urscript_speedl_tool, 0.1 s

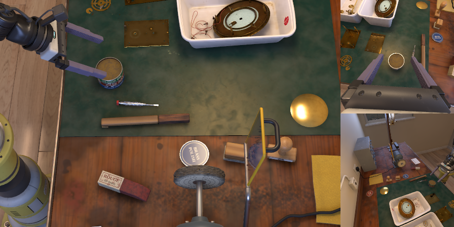R -206 1044 628, 69 72 9, 13 0 -99, 80. Camera 1146, -4 91 42, 100 5 0

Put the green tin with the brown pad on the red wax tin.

speedl(in_tool([0.046, -0.003, -0.092, 0.00, -0.08, 0.00]), a=5)
rq_move(0)
